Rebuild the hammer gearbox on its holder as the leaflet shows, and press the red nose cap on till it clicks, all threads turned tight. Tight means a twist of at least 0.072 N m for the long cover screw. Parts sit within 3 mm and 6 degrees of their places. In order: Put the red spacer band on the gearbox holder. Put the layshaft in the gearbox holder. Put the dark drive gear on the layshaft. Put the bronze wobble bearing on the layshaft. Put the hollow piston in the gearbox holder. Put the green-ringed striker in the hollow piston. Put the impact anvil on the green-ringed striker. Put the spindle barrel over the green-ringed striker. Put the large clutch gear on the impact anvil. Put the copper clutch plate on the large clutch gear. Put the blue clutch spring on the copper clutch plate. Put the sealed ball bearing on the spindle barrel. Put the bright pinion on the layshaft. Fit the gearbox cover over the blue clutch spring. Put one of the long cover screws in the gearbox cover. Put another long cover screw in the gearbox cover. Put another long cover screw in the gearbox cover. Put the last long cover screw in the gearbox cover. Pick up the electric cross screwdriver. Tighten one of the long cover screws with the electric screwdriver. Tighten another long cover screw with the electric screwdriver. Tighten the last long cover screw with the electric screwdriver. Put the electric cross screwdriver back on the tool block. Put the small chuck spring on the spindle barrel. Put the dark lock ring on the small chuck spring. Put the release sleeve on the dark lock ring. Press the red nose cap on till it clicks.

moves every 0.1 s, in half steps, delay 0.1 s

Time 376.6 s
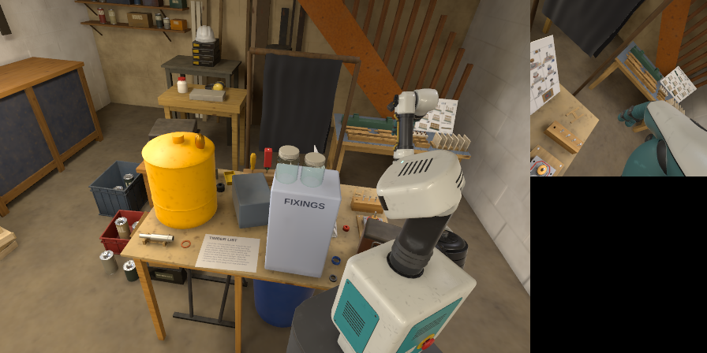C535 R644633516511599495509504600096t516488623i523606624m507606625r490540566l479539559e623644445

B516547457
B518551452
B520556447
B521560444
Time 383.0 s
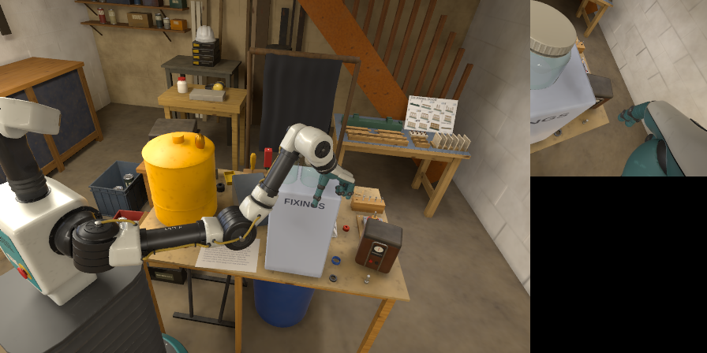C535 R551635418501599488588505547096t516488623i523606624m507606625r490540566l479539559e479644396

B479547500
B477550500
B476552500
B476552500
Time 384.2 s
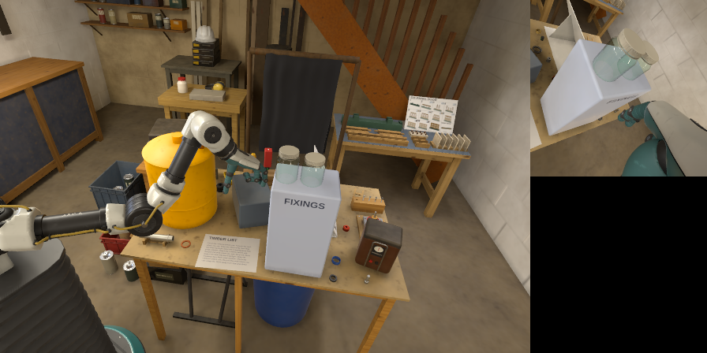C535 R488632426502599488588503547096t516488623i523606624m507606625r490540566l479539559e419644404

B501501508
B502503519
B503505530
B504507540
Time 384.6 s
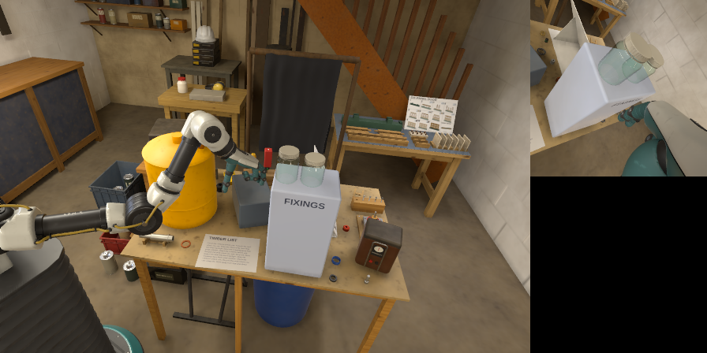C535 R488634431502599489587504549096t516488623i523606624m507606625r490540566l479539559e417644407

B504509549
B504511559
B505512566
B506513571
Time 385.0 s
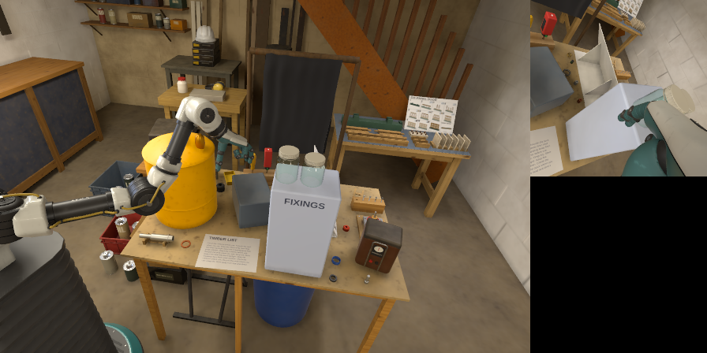C535 R477633462504599489579504561096t516488623i523606624m507606625r490540566l479539559e412644428

B506513575
B506514578
B507515579
B507515580
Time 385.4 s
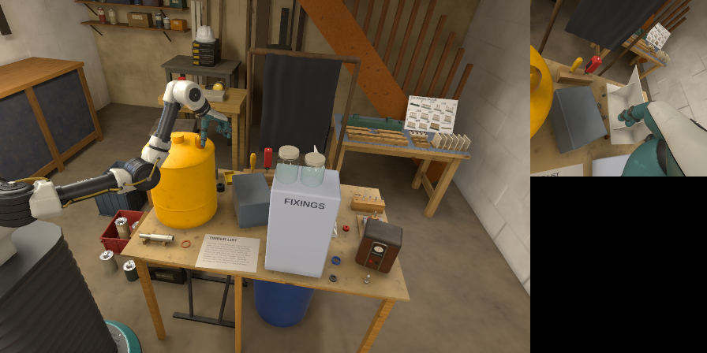C535 R455633504506599490564504577096t516488623i523606624m507606625r490540566l479539559e398644457

B506514577
B505513574
B505512568
B505511562
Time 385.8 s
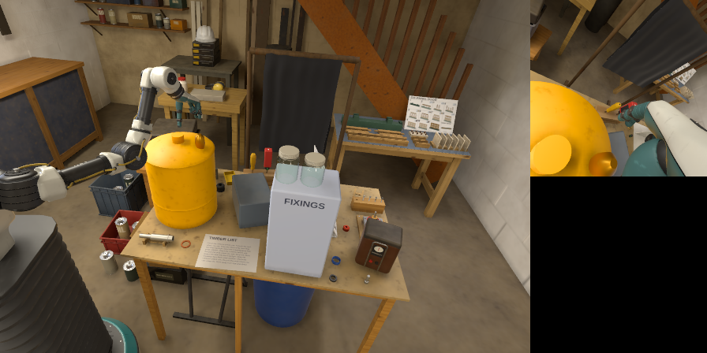C535 R421633542509599492544504590096t516488623i523606624m507606625r490540566l479539559e378644483

B505510554
B504508545
B503506535
B502504524
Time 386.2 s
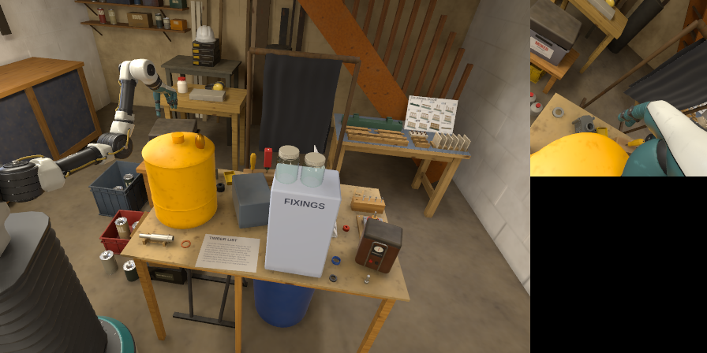C535 R393633564510599493529504596096t516488623i523606624m507606625r490540566l479539559e360644498

B501502513
hold
hold
hold
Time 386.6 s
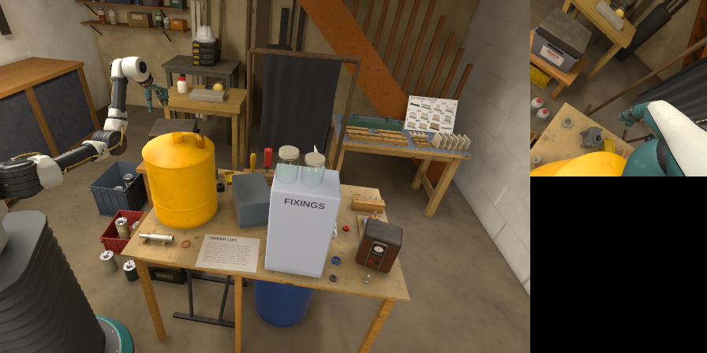C535 R384633569510599494524504597096t516488623i523606624m507606625r490540566l479539559e354644502

hold
hold
hold
R500496496
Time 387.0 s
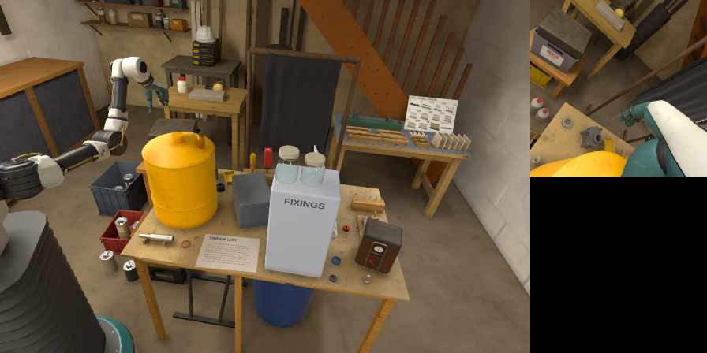C535 R384633569510599494524504597096t516488623i523606624m507606625r490540566l479539559e354644502

hold
R500494496t499509501i500494501m500495500
R498472497t499517501i500485501m500488500
R496444498499502498500t500516501i501486501m500488500
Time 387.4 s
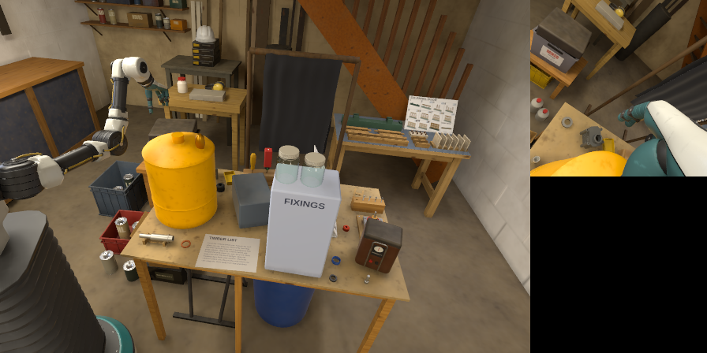C535 R385633569510599494524504597096t515490623i523604625m506605625r490540566l479539559e354644502

R492414498500502496500t500513500i501489500m500488500
R483400499499502494500t500514500i500489500m500488500
R454420504499504494500t500514500i500489500m500488500
R420458510498504492500t500512500i500489500m500488500
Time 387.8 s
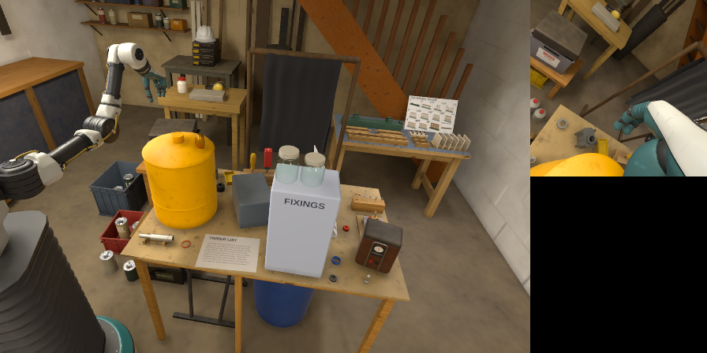C535 R383618569512599493526504597063t515510624i524586626m506589625r490540566l479539559e347628505

R401500517498504492500t500503500i500494500m500488500
R395528519499502494500t500502500i500495500m500495500
R395540519500502496500t500502500i500496500m500495500
R396540518500504496500m500499499
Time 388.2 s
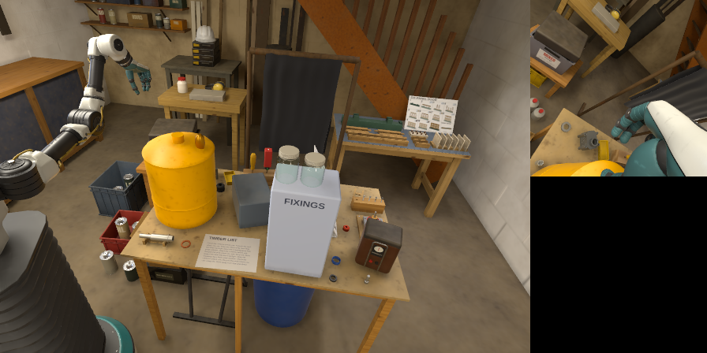C535 R365616573516598491528504596041t515519624i524576626m506575625r490540566l479539559e333627508

R395540516500504496500m500498500
R394540517498502497500t500504499i500497499m500497499
R395540516498502497500t500501500i500499500m500499500
R395540516500502496500t500499500
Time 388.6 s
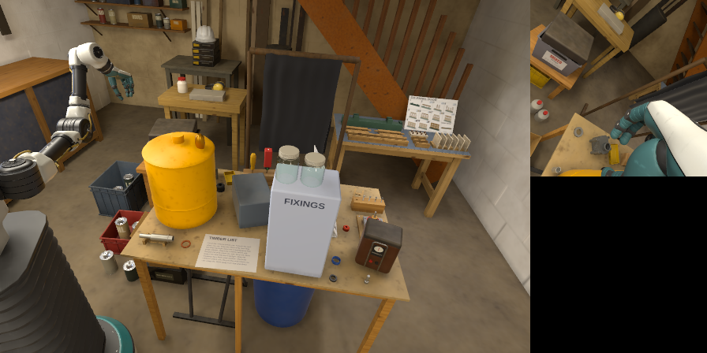C535 R344625577519598490530503595035t515522624i524572625m506573625r490540566l479539559e319636508

R395542519499502494500i500501500
R395540519497504495500
R396540518498504497500
R400542515500502496500
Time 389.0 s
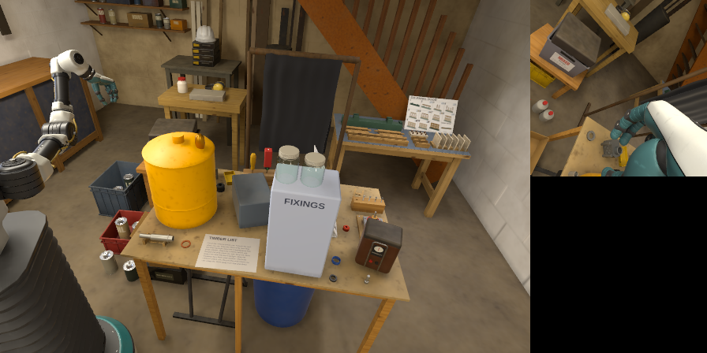C535 R322634581523597488533504594036t515521624i524572625m506572625r490540566l479539559e305639506

R415560513499502494500
R441576510499504494500
R492586502499504494500
R541582494499504494500
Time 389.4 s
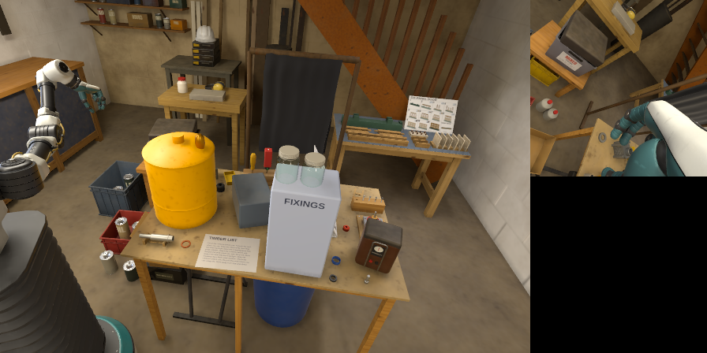C535 R305647584526596487535504594036t515521624i524572625m506572625r490540566l479539559e295643502

R574576488500504496500
R584570485500504496500
R588566483500502496500
R585566482499502494500
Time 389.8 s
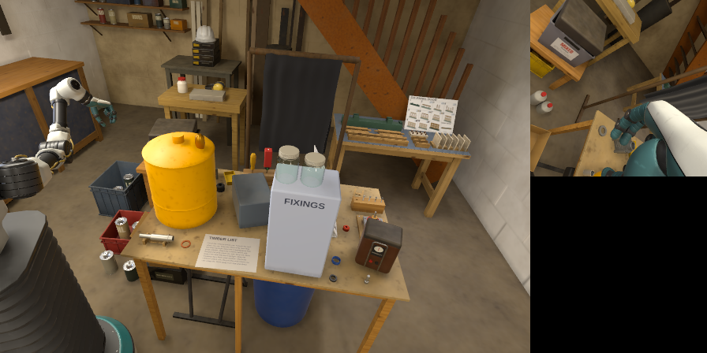C535 R318664583529594485538503593036t515521624i524572625m506572625r490540566l479539559e302659501

R585566482499504494500
R584566485
R585566487500502496500
R586566484499502494500
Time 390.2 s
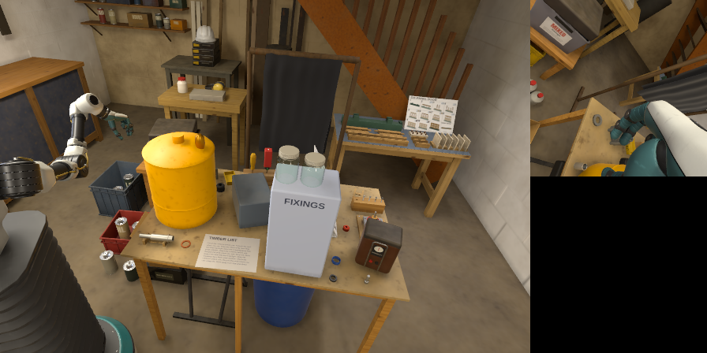C535 R336678580532593484540502592036t515521624i524572625m506572625r490540566l479539559e314673498

R586566484499504494500
R586566484500504496500
R584566485500504496500
R584566485499502494500
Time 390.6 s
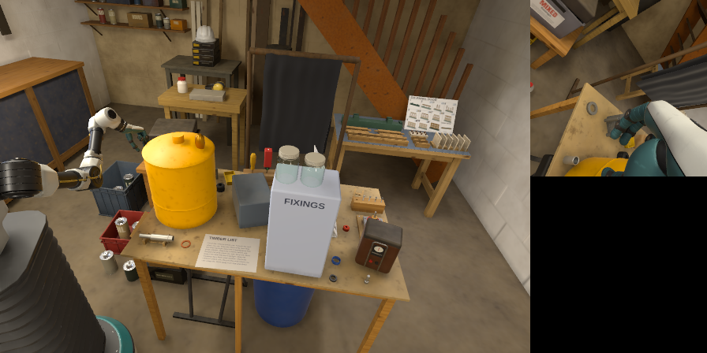C535 R354693578535592482542502591036t515521624i524572625m506572625r490540566l479539559e327682492

R584568485499502494500
R581572484500502496500
R568580485500504496500
R554592489500504496500
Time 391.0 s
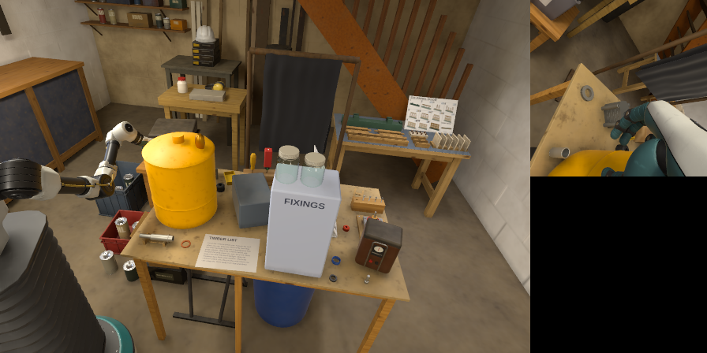C535 R372708575538590481543501590036t515521624i524572625m506572625r490540566l479539559e339688486

R529598494499502494500
R511602496499502494500
R500590496500502496500
R498570497
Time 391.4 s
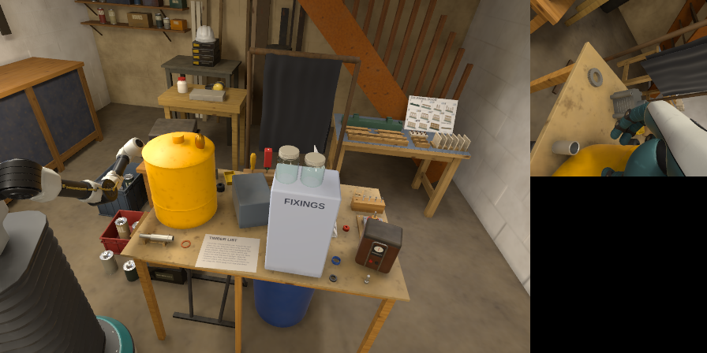C535 R380729574541589478545501589036t515521624i524572625m506572625r490540566l479539559e341691483

R498534497
R498510497
hold
hold
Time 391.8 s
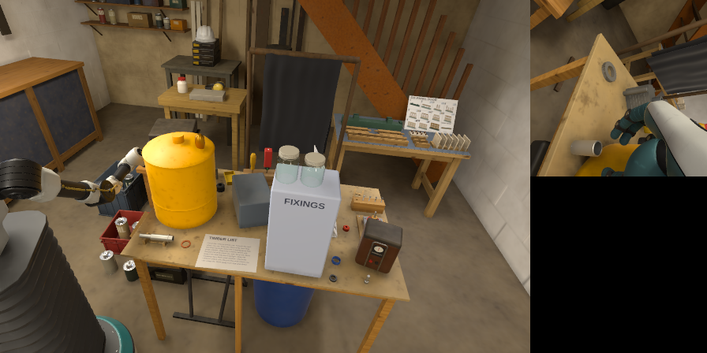C535 R380739574541588478546500589036t515521624i524572625m506572625r490540566l479539559e339692483

hold
R492516502
R490536506
R490542503499502498500
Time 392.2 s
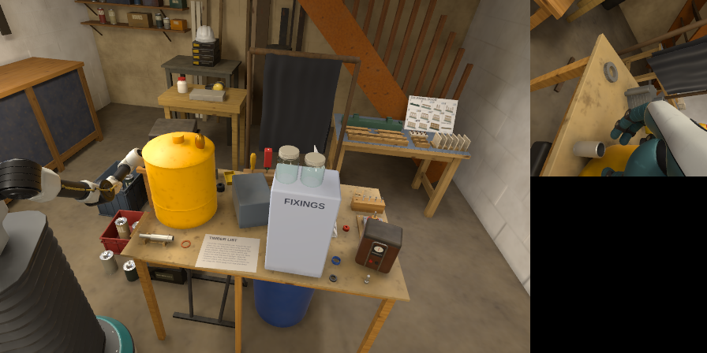C535 R380742574541588478546500589036t515521624i524572625m506572625r490540566l479539559e339691483

R496534500
R498518497502500499500
R500504496
hold
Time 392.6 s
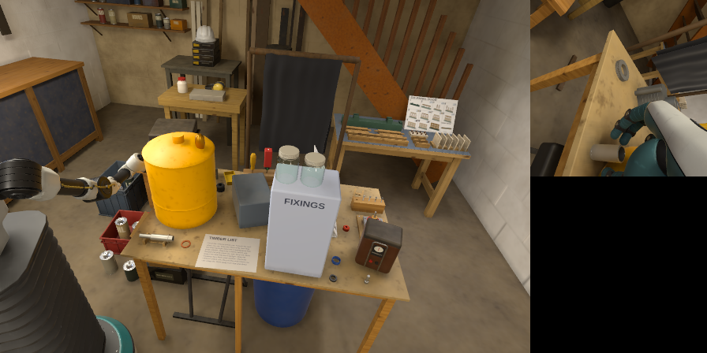C535 R379748575542588478547500589036t515521624i524572625m506572625r490540566l479539559e336689486

hold
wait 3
R499494498
hold
hold
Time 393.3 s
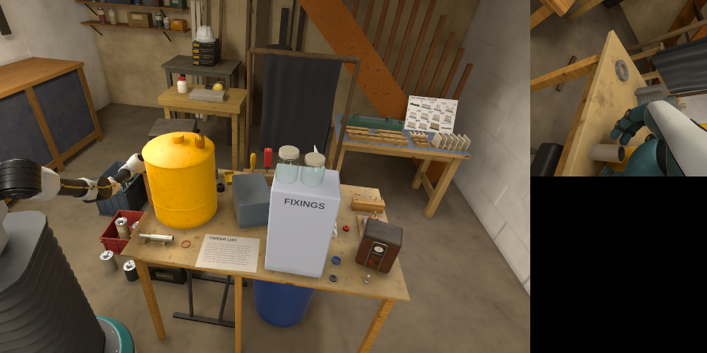C535 R379748575542588478546500589036t515521624i524572625m506572625r490540566l479539559e336689486

hold
Rt500505500i500496500m500496500
hold
Ri500496500m500496500
Rt500504500i500496500m500496500
Ri500496500m500496500
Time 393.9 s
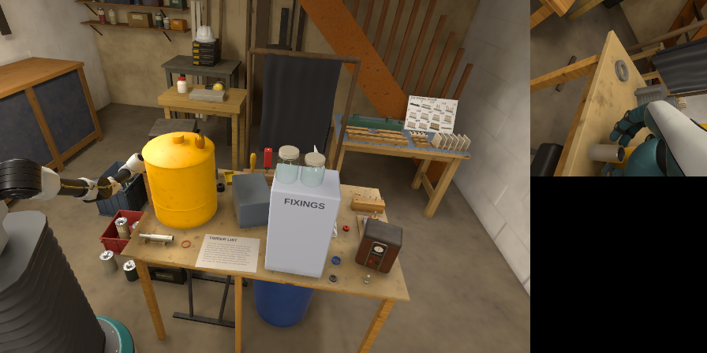C535 R379748575542588478546500589028t515526624i524568625m506568625r490540566l479539559e336689486

Rt500504500i500496500m500496500
Rt500504500i500496500m500496500
Rt500504500i500496500m500496500
Rt500501500i500496500m500498500
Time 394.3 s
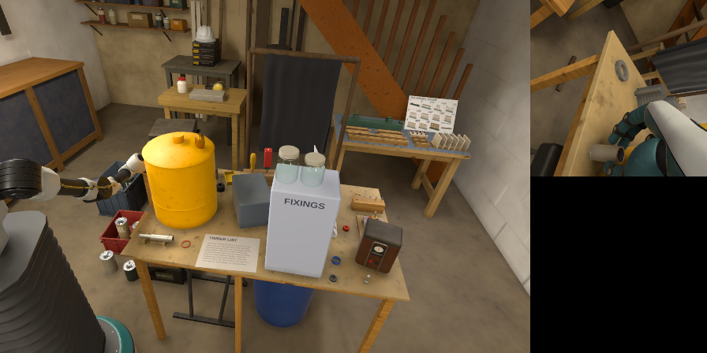C535 R379748575542588478546500589019t515530624i524563625m506564625r490540566l479539559e336689486

Rt500499500i500495500m500501500
Rt500504499i500499499m500498499
Rt501510498i499498499m500496499r500500498l500500499
Rt501513497i499498499m500495499r500500497l501500497
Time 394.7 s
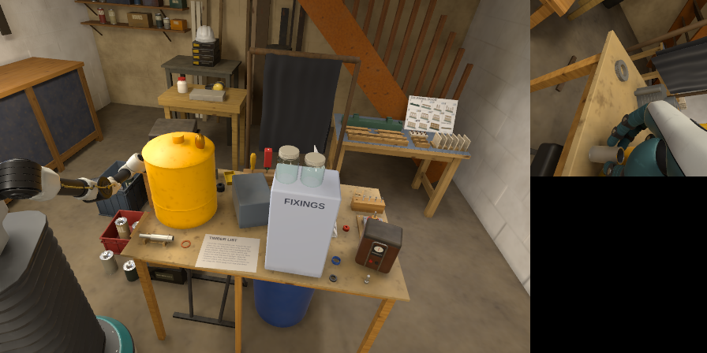C535 R379748575542588478546500589017t515529625i524560625m506563625r490540566l479539559e336689486

Rt501509498
R498490497t501509498i499495499m500495498r500500497l501501497
R498480497t501509497i499495498m499494497r500500497
R498472497l500500498
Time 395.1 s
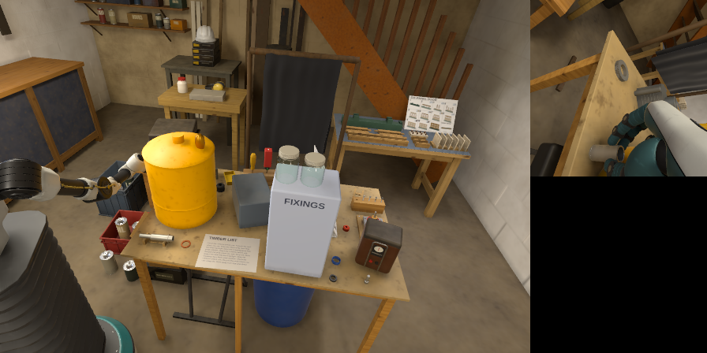C535 R379748575542588478546500589015t515532624i524561625m507563626r490540563l479540556e336689486

R499470498t501510497r500500497l500500498
R499478498
R500486496t500510497r500501497l500501498
hold
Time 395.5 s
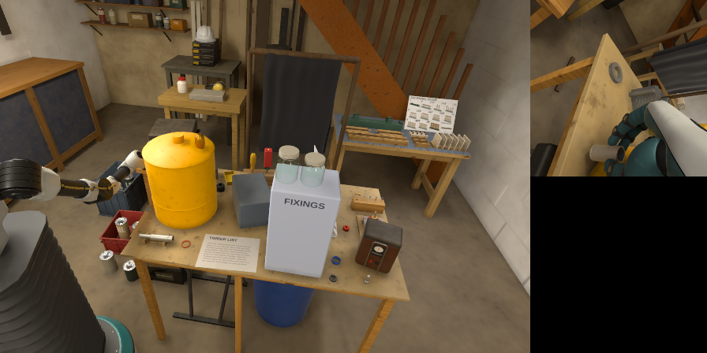C535 R379743575542588478546500589015t515531624i524561625m506562625r490540559l479540554e337690485

hold
R499496498r500501498l500501498
hold
Rr499501499
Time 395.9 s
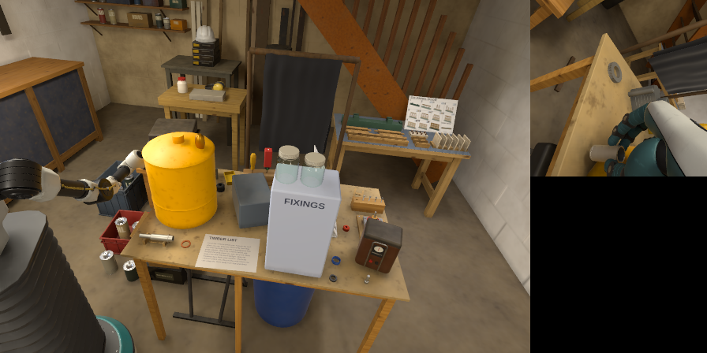C535 R379743575542588478546500589015t515531624i524561625m506562625r490541557l478541552e337690484

R496492498t500511497i499495499r499502499
R488472496504498502500
R475448494507494503500
R465422493510492506500t501512497
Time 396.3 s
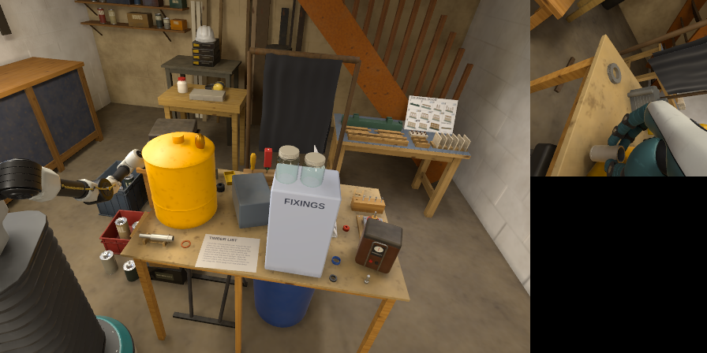C535 R378741575541589479546499589015t515532624i523561625m506562625r490543556l478542551e337691484

R455404492511492507500t501513496i499494498m500494498
R453396491514490508500
R451396492514490508500
R451396492514490508500m500493497
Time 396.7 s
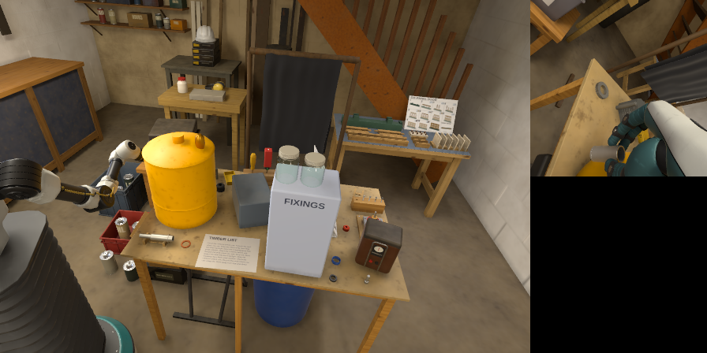C535 R370724574538592490540493591014t515532624i523561625m506562625r490543555l478542551e340696478

R451394492512490509500
R451396492512490509500
R452396494514490508500
R451394492514490508500
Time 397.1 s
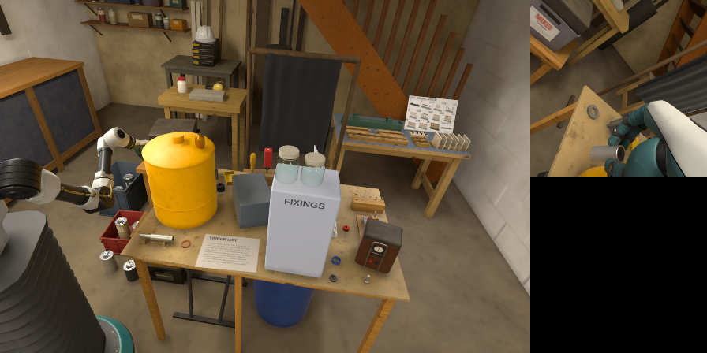C535 R360703573533594501534487593014t515532624i523561625m506562625r490543555l478542551e339696478

R451396492514490508500
R451398492512488509500
R451398492512488509500
R451396492514490508500
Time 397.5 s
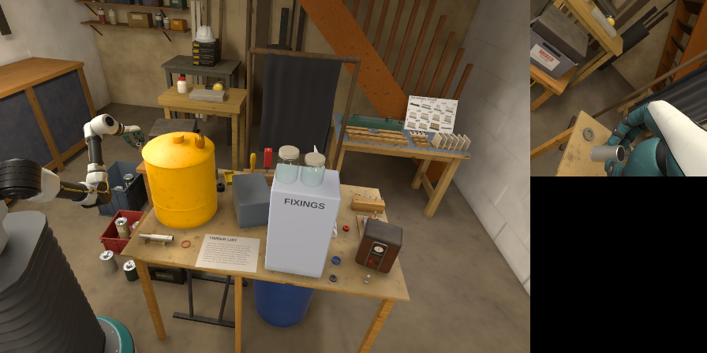C535 R350683572527595513528479594014t515532624i523561625m506562625r490543555l478542551e335692483

R451396492514490508500
R451396492514490508500
R451396492514490508500
R453398491514490508500
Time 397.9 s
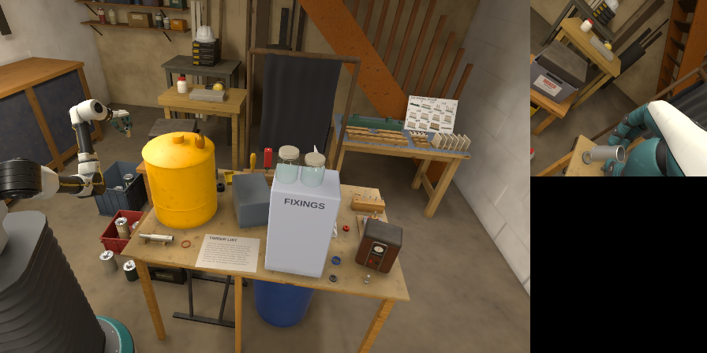C535 R339662572520595525522471593014t515532624i523561625m506562625r490543555l478542551e328686490

R453396491514490508500
R453398491514490508500
R453400491514490508500
R459418494511490507500
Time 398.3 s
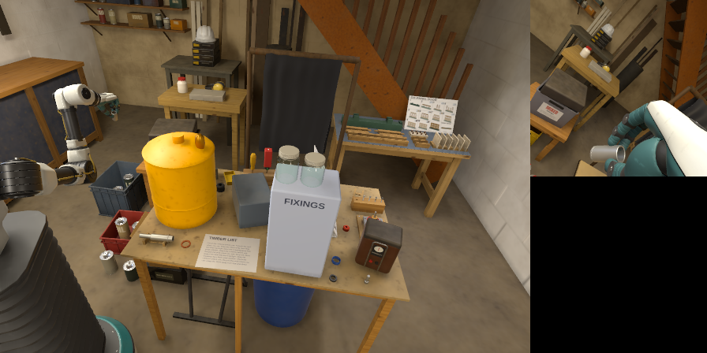C535 R330641571513593535517463591014t515532624i523561625m506562625r490543555l478542551e319675497

R469438495509492507500
R484464496
hold
hold
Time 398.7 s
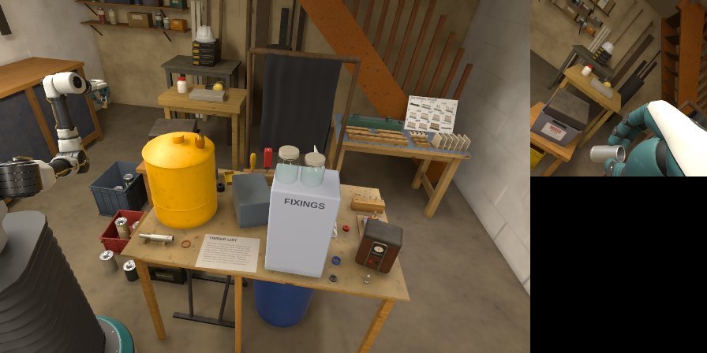C535 R323628570507591541514458590014t515532624i523561625m506562625r490543555l478542551e313667500

R498498497502500499500
hold
hold
B500500502
